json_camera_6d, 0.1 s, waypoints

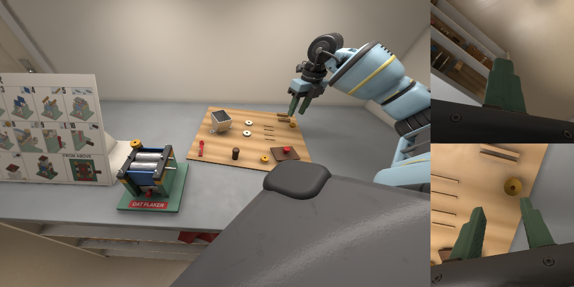R 315 -123 557, -1 72 69, 96 -18 20, 40. L -433 198 -6, 0 72 69, -89 31 -32, 0. Base. Head -42 44. Camera 386, 0 -72 -69
{"right": {"position": [0.315, -0.123, 0.557], "rotation": [-0.271, -0.667, 0.694, 0.963, -0.184, 0.199], "gripper": 0.040}, "left": {"position": [-0.433, 0.198, -0.006], "rotation": [0.450, 0.618, -0.644, -0.893, 0.315, -0.322], "gripper": 0.000}, "base": [0.000, 0.000, 0.000], "head": [-0.730, 0.767]}

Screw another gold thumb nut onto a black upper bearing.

{"right": {"position": [0.330, -0.123, 0.566], "rotation": [-0.288, -0.662, 0.692, 0.958, -0.197, 0.210], "gripper": 0.040}, "left": {"position": [-0.432, 0.197, -0.005], "rotation": [0.450, 0.618, -0.644, -0.893, 0.315, -0.322], "gripper": 0.000}, "base": [0.000, 0.000, 0.000], "head": [-0.737, 0.767]}
